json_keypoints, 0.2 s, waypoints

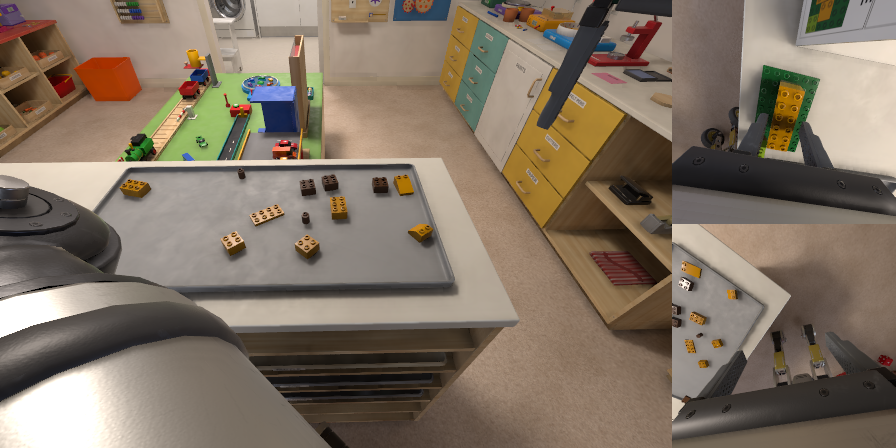R 403 8 317, 0 0 -100, 0 -100 0, 110. L -90 701 76, 0 1 -100, 77 64 0, 44. Base. Head 40 46. Camera 102 52 429, 53 45 -72, 64 -76 0
{"right": {"points": [403.5, 8.5, 437.1, 403.4, 73.5, 317.1, 403.4, -56.5, 317.1]}, "left": {"points": [-89.5, 700.3, 196.5, -64.9, 721.5, 76.5, -114.5, 680.4, 76.4]}, "base": [0.0, 0.0, 0.000], "head": [0.701, 0.800]}

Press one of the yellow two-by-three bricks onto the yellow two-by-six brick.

{"right": {"points": [403.5, 8.2, 436.9, 403.5, 73.2, 316.9, 403.5, -56.8, 316.9]}, "left": {"points": [-61.1, 702.1, 212.1, -36.0, 722.9, 92.2, -86.5, 682.9, 92.0]}, "head": [0.698, 0.800]}
